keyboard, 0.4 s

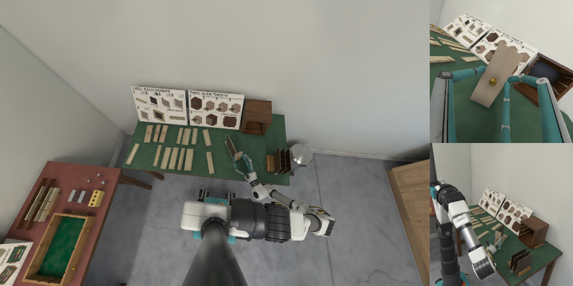R 177 1092 377, -40 0 92, 92 0 40, 41, tips 0 -46 198, 7 16 194, 0 16 191. Base. Camera 1181, 0 92 40, 100 0 0

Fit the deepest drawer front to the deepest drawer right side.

> d3 f12 s1 k1 l2 x4 thumb 0 -46 11 index 25 26 13 middle -14 23 8
